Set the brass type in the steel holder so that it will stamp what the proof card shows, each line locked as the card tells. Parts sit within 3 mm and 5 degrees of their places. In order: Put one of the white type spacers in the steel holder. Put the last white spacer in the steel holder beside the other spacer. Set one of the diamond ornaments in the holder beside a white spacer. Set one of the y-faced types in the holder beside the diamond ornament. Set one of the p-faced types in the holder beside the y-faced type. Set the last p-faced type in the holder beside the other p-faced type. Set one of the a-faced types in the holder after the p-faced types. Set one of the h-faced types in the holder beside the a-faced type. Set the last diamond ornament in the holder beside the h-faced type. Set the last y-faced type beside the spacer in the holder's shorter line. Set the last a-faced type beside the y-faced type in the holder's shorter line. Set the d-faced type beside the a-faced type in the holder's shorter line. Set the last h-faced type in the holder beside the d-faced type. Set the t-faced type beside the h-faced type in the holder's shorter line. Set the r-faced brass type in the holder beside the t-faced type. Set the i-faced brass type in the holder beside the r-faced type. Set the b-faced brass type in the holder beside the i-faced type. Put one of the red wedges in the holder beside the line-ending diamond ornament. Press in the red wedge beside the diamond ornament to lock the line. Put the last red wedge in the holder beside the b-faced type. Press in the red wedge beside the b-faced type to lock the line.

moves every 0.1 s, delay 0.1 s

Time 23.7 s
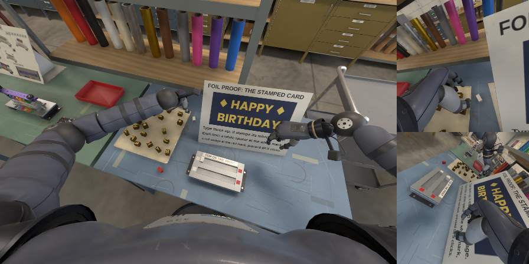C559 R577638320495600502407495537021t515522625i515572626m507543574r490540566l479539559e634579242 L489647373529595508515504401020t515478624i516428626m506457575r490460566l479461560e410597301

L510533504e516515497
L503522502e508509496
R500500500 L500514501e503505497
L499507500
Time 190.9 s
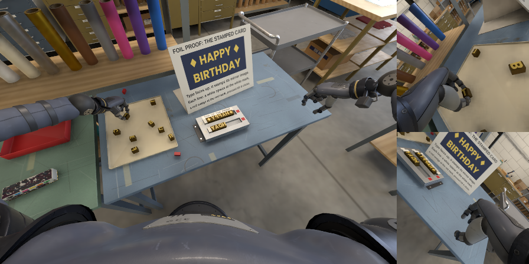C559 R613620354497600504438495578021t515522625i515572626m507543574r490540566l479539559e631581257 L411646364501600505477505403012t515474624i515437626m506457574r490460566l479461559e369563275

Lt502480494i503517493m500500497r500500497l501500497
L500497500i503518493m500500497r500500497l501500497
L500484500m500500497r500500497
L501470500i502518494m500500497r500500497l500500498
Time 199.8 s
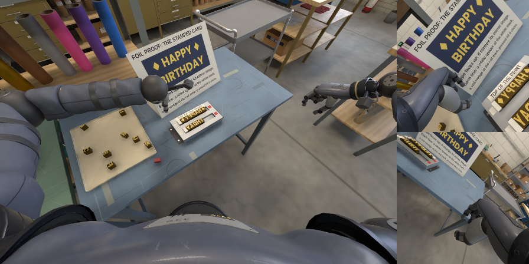C559 R613620354497600504438495578021t515522625i515572626m507543574r490540566l479539559e630581257 L463622358498600505532505405022t515479625i515428625m506456574r490460566l478461559e395570306

hold
hold
hold
L498500496500499500500
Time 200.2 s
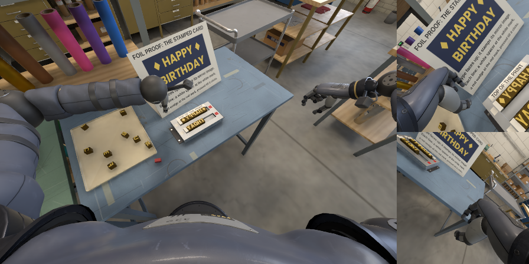C559 R613620354497600504438495578021t515522625i515572626m507543574r490540566l479539559e631581257 L463623358498600505532505405022t515479625i515428625m506456574r490460566l478461560e395570306

L494502490500496500500
L486505477500491500500
L478508463500486500500
L472510453500481500500e484509484
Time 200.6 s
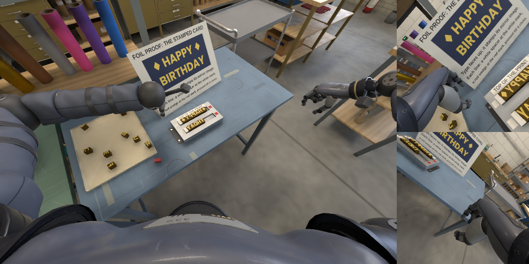C559 R613620354497600504438495578021t515522625i515572626m507543574r490540566l479539559e631581257 L457625348498600504543505410022t515479625i515428625m506456574r490460566l478461560e391572302

L470512448500479500500e484510482
L472516451500481500500e485512481
L476519459500484500500e489512483
L484521473499489501500
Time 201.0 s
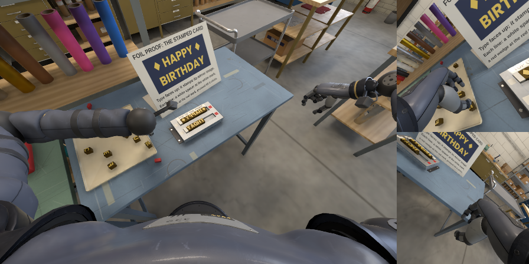C559 R613620354497600504438495578021t515522625i515572626m507543574r490540566l479539559e631581257 L446631328497600505566505425022t515479625i515428625m506456574r490460566l478461560e385577294

L492520487499494501500
L497516495
L499511499
L500506500
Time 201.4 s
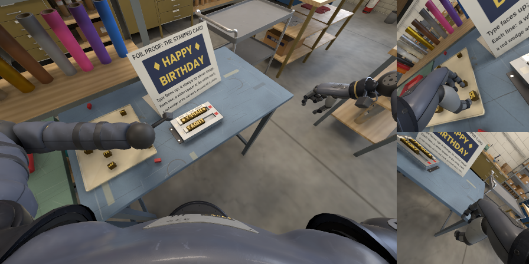C559 R613620354497600504438495578021t515522625i515572626m507543574r490540566l479539559e631581257 L443638325496600504570505429022t515479625i515428625m506456574r490460566l478461560e385580292

hold
hold
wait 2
L502507500
L504515500500501499500
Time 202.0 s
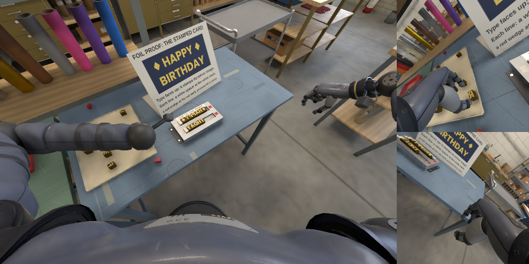C559 R613620354497600504438495578021t515522625i515572626m507543574r490540566l479539559e631581257 L444639325496600504570505429022t515479625i515428625m506456574r490460566l478461560e385581292

L503518500
L501517500
L500510500
hold
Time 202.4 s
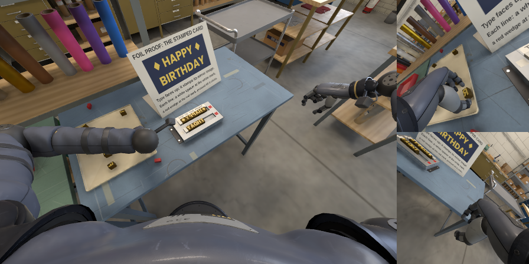C559 R613620354497600504438495578021t515522625i515572626m507543574r490540566l479539559e631581257 L445645325497600503569505428022t515479625i515428625m506456574r490460566l478461560e386583292

L500500500
hold
Lt500495500i500504500
hold
Lt500495500i500505500
Lt500495500i500505500
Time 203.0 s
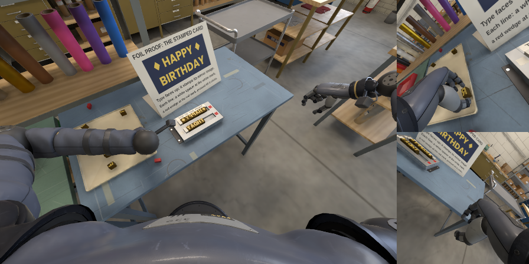C559 R613620354497600504438495578021t515522625i515572626m507543574r490540566l479539559e631581257 L445646325497600504569505428016t515475625i515431625m506456574r490460566l478461560e386584291

Lt500495500i500505500
Lt500495500i500505500
Lt500497499i500504499
Lt500490497i501510497m500500498r500500498l500500498
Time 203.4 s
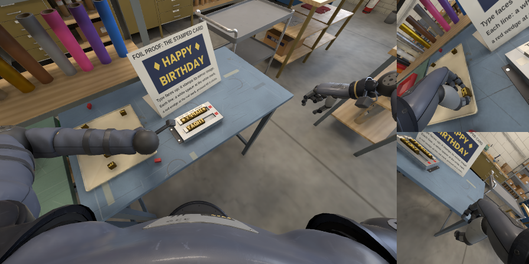C559 R613620354497600504438495578021t515522625i515572626m507543574r490540566l479539559e631581257 L445646325497600504569505428010t515471625i515435625m506456574r490460565l478461559e386584291

Lt501483494i502517494m500500497r500500497l501500497
Lt502481494i503518494m500500497r500500497
L500497500t502481494i503518494m500500497r500500497l501499497
L500484500m500500497r500500497
L500469500m500500497r500500497l500500498e497486505
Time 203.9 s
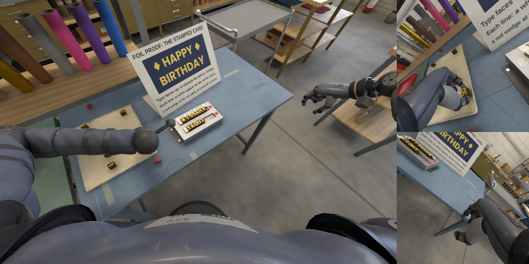C559 R613620354497600504438495578021t515522625i515572626m507543574r490540566l479539559e631581257 L445645325497600503569505428009t515470624i515436625m506456570r490460562l479460556e386584291

L502463501m500500497r500500497l500500498e499484508
L506467503e504488510
L520478510500502500500m500500497r500499498l500499498e517494519
L536489518500503500500e533492533
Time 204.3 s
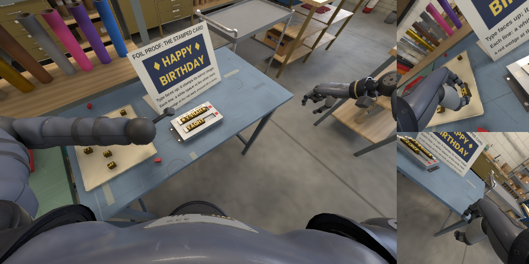C559 R613620354497600504438495578021t515522625i515572626m507543574r490540566l479539559e631581257 L449630327497600504569505427009t515470624i515436625m506456566r490460558l479460553e388578297

L551496525500503501500m500500497r500499498l500499498e548484545
L560499529500504501500e558472548
L563499530500505500500e564466542
L562499530500504500500m500499499r499499499l500499499e564465533
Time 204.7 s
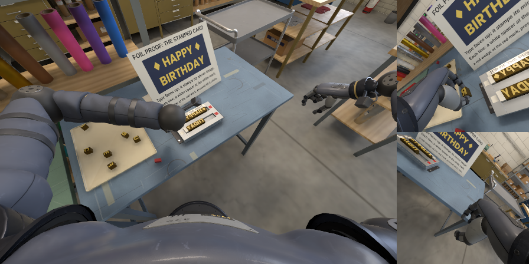C559 R613620354497600504438495578021t515522625i515572626m507543574r490540566l479539559e630581256 L472630338497600504564505424009t515470624i515436625m506456563r490459556l478459551e412568315

L561499530500504500500e562476523
L560499530500504499500e557493513
L557501528500504499500e551504506
L551505524500504499500e547505502
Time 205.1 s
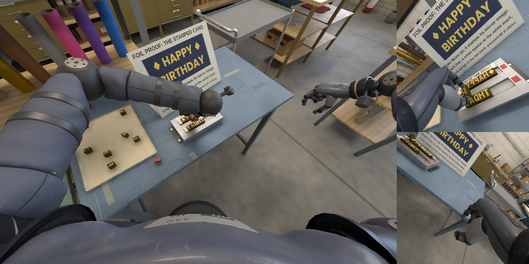C559 R613620354497600504438495578021t515522625i515572626m507543574r490540566l479539559e631581257 L498630352497600504560505420010t515470624i515436625m506455563r490458556l478458551e437562323

L534509516
L517510508501502500500
L505509503
L500507501
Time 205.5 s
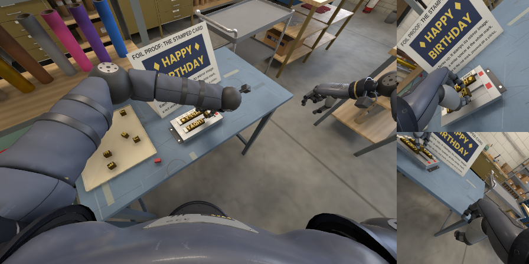C559 R613620354497600504438495578021t515522625i515572626m507543574r490540566l479539559e630581257 L508634356497600504558505418010t515470624i515436625m506455563r490458556l478458551e448565322

L499504500500500499500
hold
hold
hold
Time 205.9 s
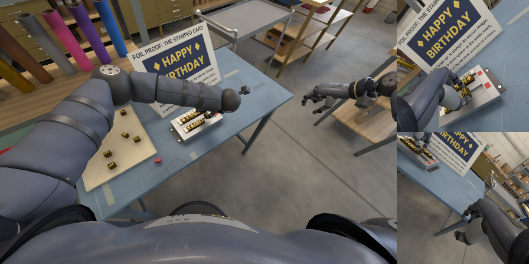C559 R613620354497600504438495578021t515522625i515572626m507543574r490540566l479539559e630581257 L508635356497600504558505418010t515470624i515436625m506455563r490458556l478458551e447566322

hold
L500503499
L500506498500501500500
L500508498
L500508499
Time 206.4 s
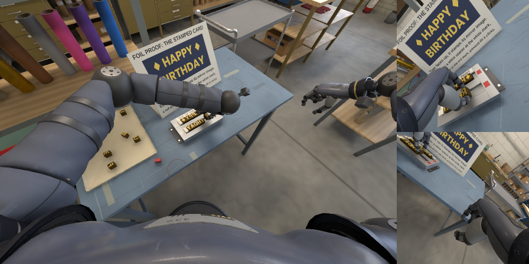C559 R613620354497600504438495578021t515522625i515572626m507543574r490540566l479539559e631581257 L508637356497600504557505418010t515470624i515436625m506455563r490458556l478458551e447567322

L499507499
L497505498
L497504498
L498505499
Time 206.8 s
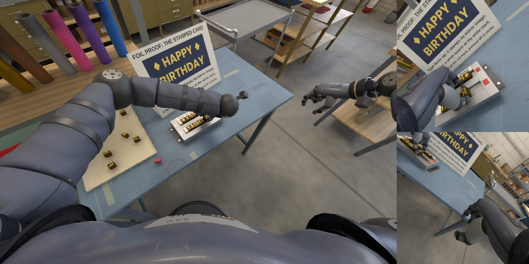C559 R613620354497600504438495578021t515522625i515572626m507543574r490540566l479539559e631581257 L508639356497600504557505418010t516470624i515436625m506455563r490458556l478458551e447569322

L498505499
L497505498
L497506498
L498507499
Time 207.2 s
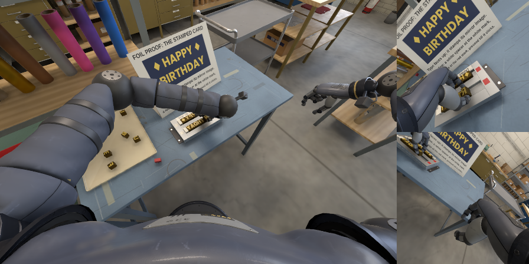C559 R613620354497600504438495578021t515522625i515572626m507543574r490540566l479539559e630581257 L507640355498600504557505418009t516469624i515435625m506455563r490458556l478458551e446569322

Lt500484495r500499500
hold
hold
L501499501
